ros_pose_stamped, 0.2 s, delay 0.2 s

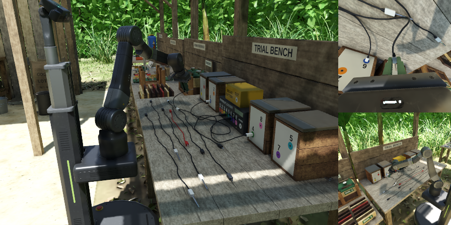R 532 388 123, 33 26 -91, -61 80 1, 12. Base. Camera 152 -1291 512, 15 94 -30, 99 -17 -3
pose: {position: {x: 0.5323, y: 0.3877, z: 0.1230}, orientation: {x: -0.311, y: 0.925, z: 0.073, w: 0.205}}
gripper: {position: 0.0117}
base: {forward: 0.0000, left: 0.0000, turn_left: 0.000}

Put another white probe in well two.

pose: {position: {x: 0.5449, y: 0.2911, z: 0.1393}, orientation: {x: -0.077, y: 0.973, z: 0.016, w: 0.215}}
gripper: {position: 0.0000}
base: {forward: 0.0001, left: 0.0000, turn_left: 0.000}
